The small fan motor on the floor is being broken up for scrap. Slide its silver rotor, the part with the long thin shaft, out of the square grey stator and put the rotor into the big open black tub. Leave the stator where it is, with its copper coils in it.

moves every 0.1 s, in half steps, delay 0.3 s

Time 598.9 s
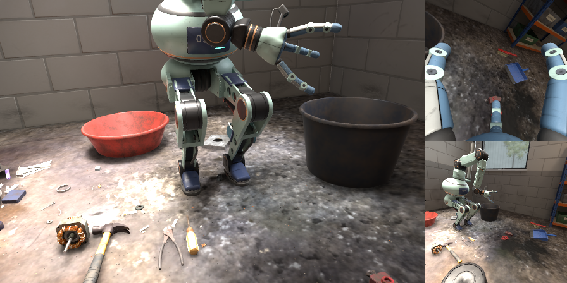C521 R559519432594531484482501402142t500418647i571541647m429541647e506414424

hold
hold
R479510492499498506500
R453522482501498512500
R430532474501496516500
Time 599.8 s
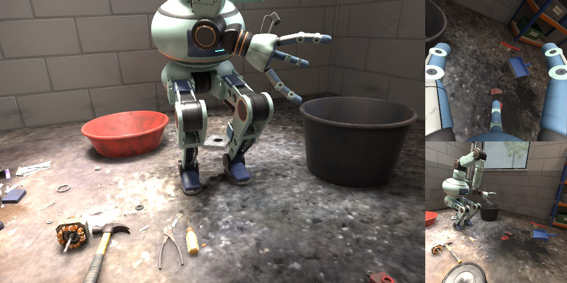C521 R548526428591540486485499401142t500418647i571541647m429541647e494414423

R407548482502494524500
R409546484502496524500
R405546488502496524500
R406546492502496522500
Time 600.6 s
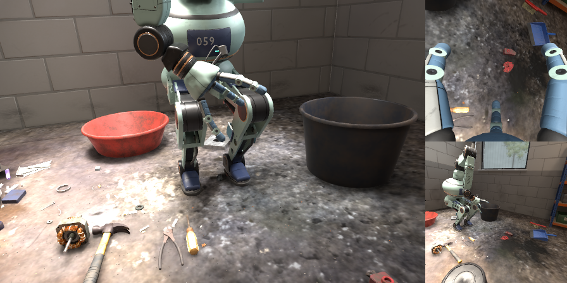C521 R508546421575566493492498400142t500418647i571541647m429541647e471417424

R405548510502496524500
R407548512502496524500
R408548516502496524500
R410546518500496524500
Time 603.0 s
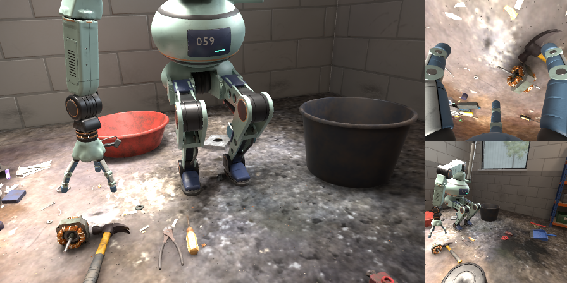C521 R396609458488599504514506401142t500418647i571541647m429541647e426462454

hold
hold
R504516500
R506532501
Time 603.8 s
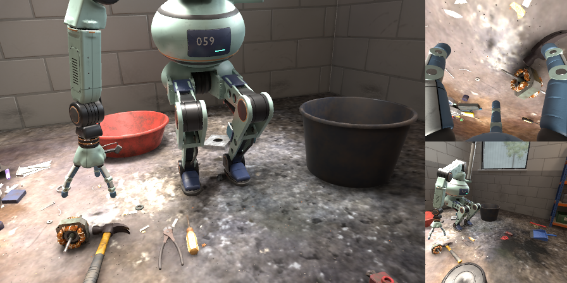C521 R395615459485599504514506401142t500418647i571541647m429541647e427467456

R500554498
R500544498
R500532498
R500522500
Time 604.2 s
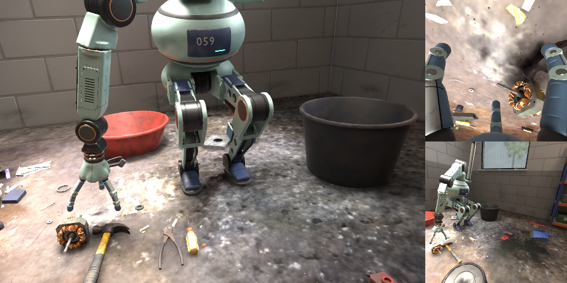C521 R397627459487599503514505401142t500418647i571541647m429541647e431480461

R504516500
R508512501
R514508503
R516504501
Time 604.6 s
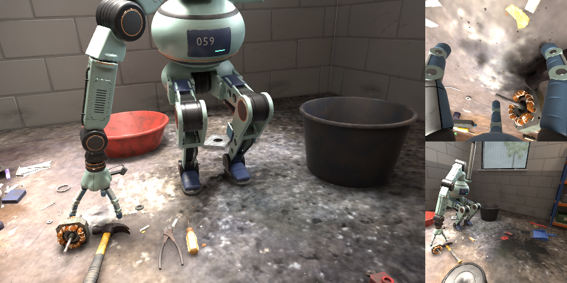C521 R397634459487599504514506401142t500418647i571541647m429541647e435491467

R518502502
R520502504
R520500504
R520500502
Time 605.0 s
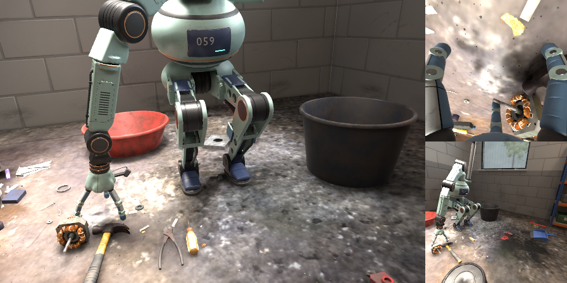C521 R400635460486599504514506401142t500418647i571541647m429541647e436491467

R516500501m502500501
R512500501m503500501
R512500501
R510500499m504500501
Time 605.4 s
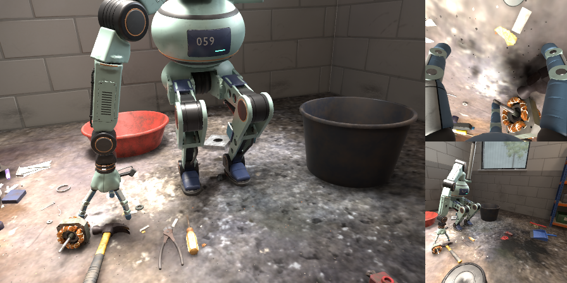C521 R404635460486599504514506401142t500418647i571541647m427541646e437490464

hold
hold
hold
Rm502500501
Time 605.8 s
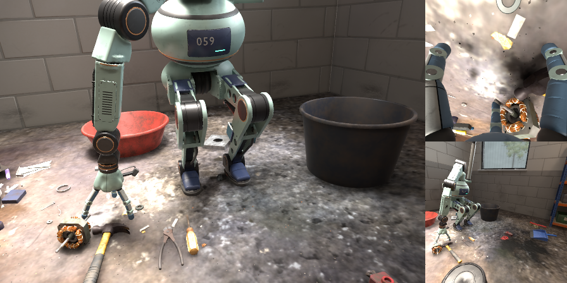C521 R406635460487599504514506401142t500418647i571541647m428541646e438489463

Rm500500501
Rm499500500
hold
hold
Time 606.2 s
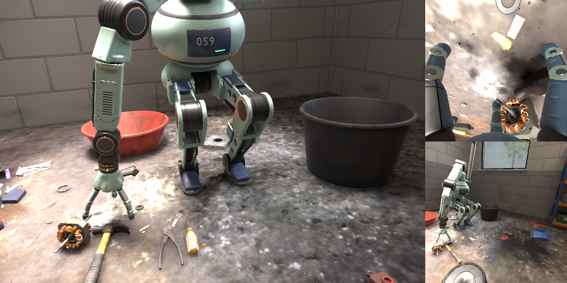C521 R406635460487599504514506401142t500418647i571541647m430541647e438489463

hold
R498492498500502500500t500504500i496498500m504497500
R495484494500504502500t500512500i490494500m510494500
R489478489500506504500t500512500i490494500
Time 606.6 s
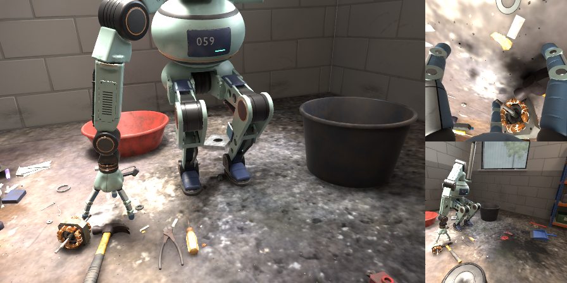C521 R406635460487599504514506401142t500418647i571541647m429541647e438489463

R485472485499508506500t500510499i491495499m509495499
R485470485499512508500t500507500i491495500m509495500
R483472483497512510500t500505500i490495500m510494500
R482476480495512510500t500505500i490494500m510494500
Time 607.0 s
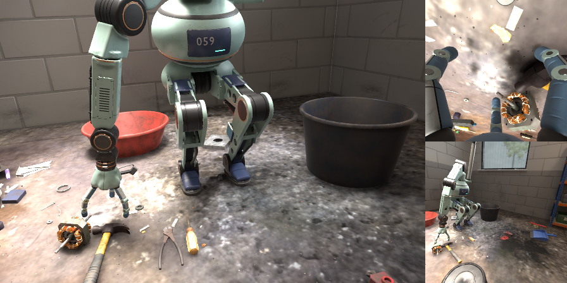C521 R404632458485599504510506401125t500430647i561535647m439536647e437486461

R480478480491512507500t500506500i490494500m510494500
R480478480487512507500t500507500i490494500m510494500e490482495
R480482480483510507500t500508500i490494500m510494500
R478484472479512508500t500508500i490494500m510494500
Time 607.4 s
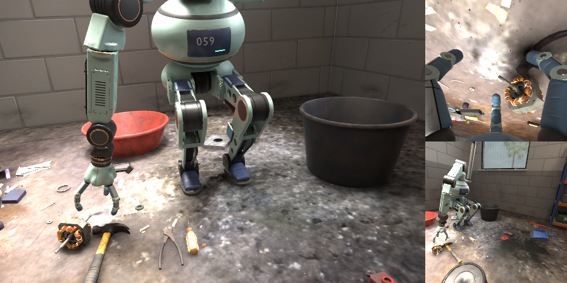C521 R399625453478598503499503400101t500437647i549528647m451528647e436480456

R479488470477514508500t500509500i490494500m510494500
R483498483483510507500t500509500i490494500m510494500
R487502489490506505500t500508500i490494500m510494500
R491504493492506505500t500512500i495497500m505497500
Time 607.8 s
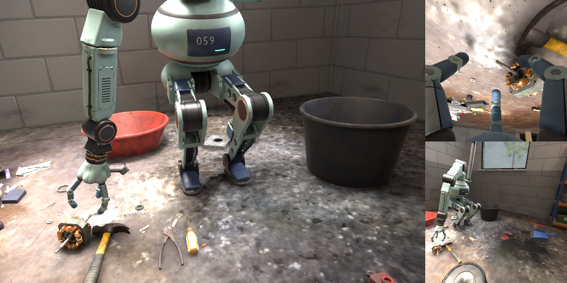C521 R394623449472596494491491401077t500447647i538522647m462522647e435478456

R494504495t500512500i496498500m505498500
R498502498498502502500t500512500i498499500m502499500
Rt500503499i494496498m506496498
Rt500510497i484491494m516491494
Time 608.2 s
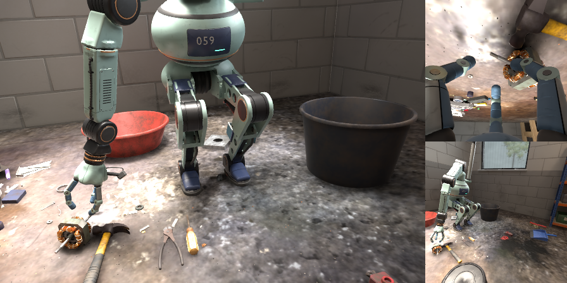C521 R392623447468594489488484402056t500460647i529517647m471517647e435480457

Rt500504499i495497499m505497499
R500502500t500510498i491495497m509495497
R500514504t500498502i509505503m491505503
R499528508
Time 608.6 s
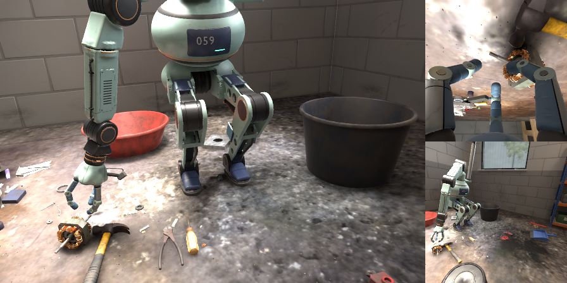C521 R392623447468594489487484402033t500470645i519511643m482511644e435480457

R501536508t500496502
R502536504
R500528502
R500520500
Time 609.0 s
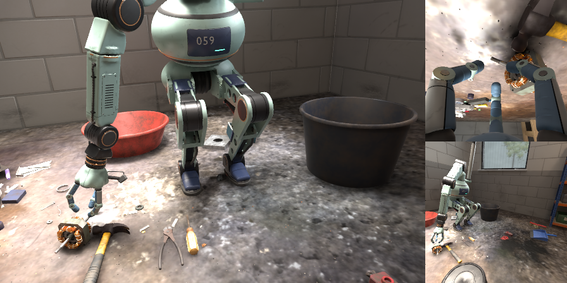C521 R392627448468594489487484402043t500469647i525514646m475514646e436483459

R500514500
R500510500
hold
hold
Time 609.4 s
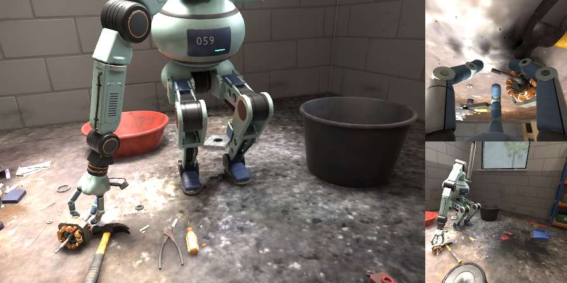C521 R392633448468594489487484402047t500469647i527516646m473516646e439491465

hold
Ri493496502m507496502
hold
Ri493496502m507496502
Ri492495501m508495501
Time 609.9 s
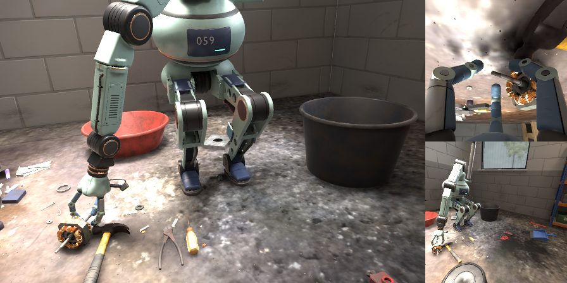C521 R392634448468594489487484402047t500469647i527516646m473516646e439493466

Ri491495499m509495499
Ri489494498m511494498
Ri491495498m509495498
hold
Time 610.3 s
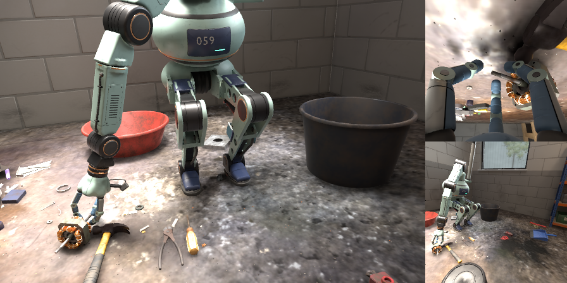C521 R392634448468594489487484402032t500468647i517510649m483510649e439493466

Ri496498499
Ri495497498m503498499
Ri493497497m504498498
Ri492496496m506497497
Ri500501498m498502498
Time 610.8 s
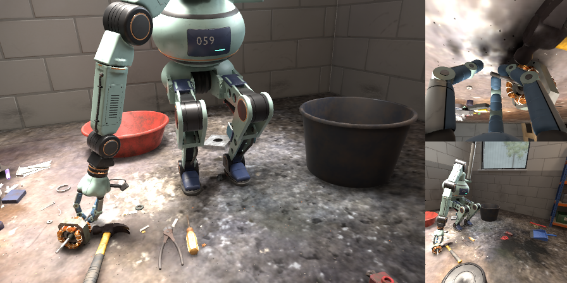C521 R392634448468594489487484402021t500469647i511506648m490506648e439493466

Ri507505500m493505500
Ri507505500m494506500
Ri508506500m492506501
Ri504502501m497502501
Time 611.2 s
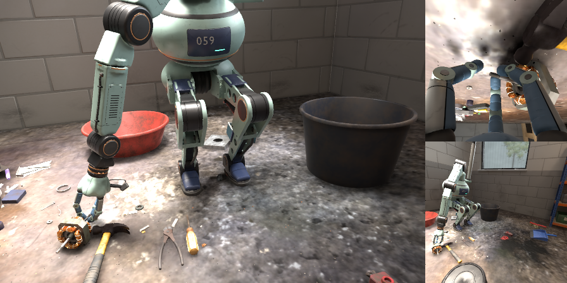C521 R392634448468594489487484402020t500469647i510505647m489505647e439493466

Ri501501500m499500500
Ri499499500
Rm501499499
hold
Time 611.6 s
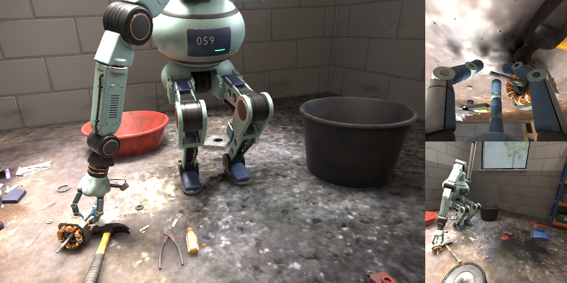C521 R392634448468594489487484402031t500468647i517510647m483510647e439493466

hold
R502498500
R502496498
R502498498
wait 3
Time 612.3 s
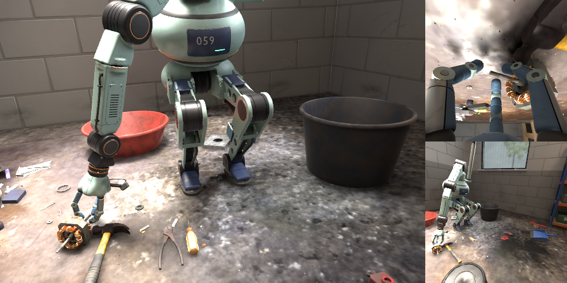C521 R392633448468594489487484402031t500468647i516510647m483510647e439492465

Ri492495500m508495500
hold
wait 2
Ri496498499m504498499
Ri495498498m506497498
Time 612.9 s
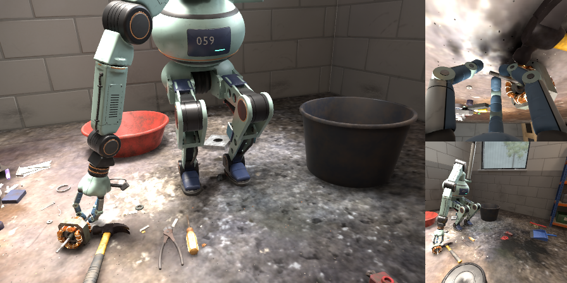C521 R393633448468594489487484402022t500468647i511506647m489506647e439492465

Ri493498496m508497497
Ri492498495m510496496
Ri490498494m510497495
Rm511497495
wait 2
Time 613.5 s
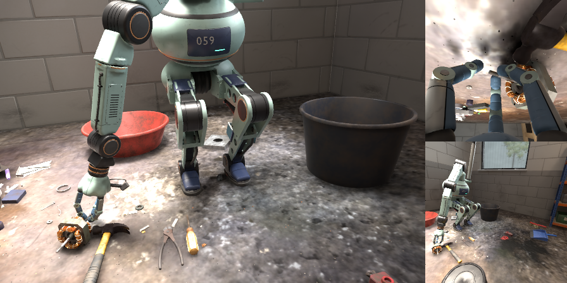C521 R393633448468594489487484402019t500469647i510505647m491505647e439492465

hold
R500500502
R501500508502500498500
R503500514504500496500
R504498522504502496500
R506500529504502498500
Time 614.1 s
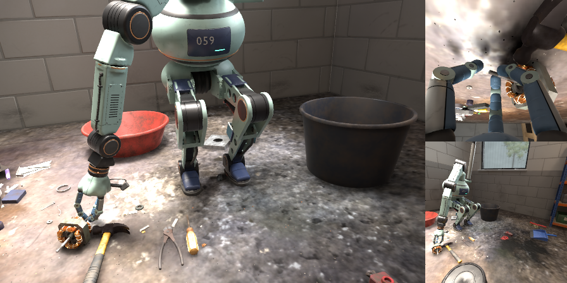C521 R393634448468594489487484402019t500469647i510505646m491504647e439492465

R505506531504502498500
R506510527504502496500
R508510527504506496500
R510508527502508496500
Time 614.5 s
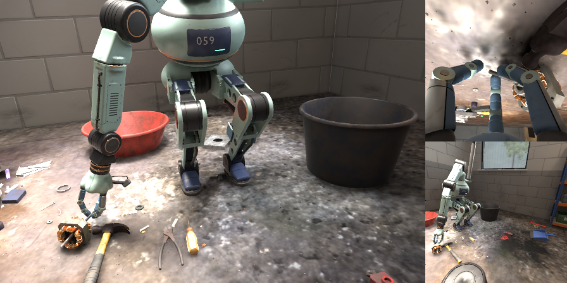C521 R394634454470595492486488402019t500469647i510504646m491504647e438491465

R512508529502508496500
R511506533504508496500
R515506537504510496500
R519506540505514494500
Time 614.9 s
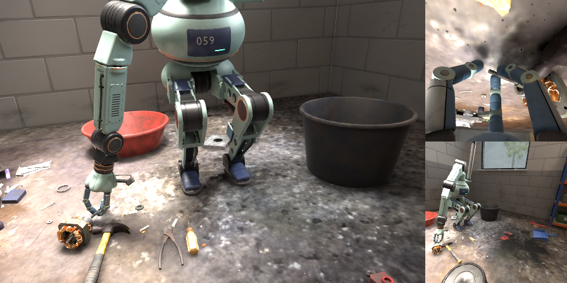C521 R396636460472596496482490402017t500469647i509504646m493504647e438492467

R522506542505516494500
R523502540503518494500
R525502536503518494500
R524500528502518496500
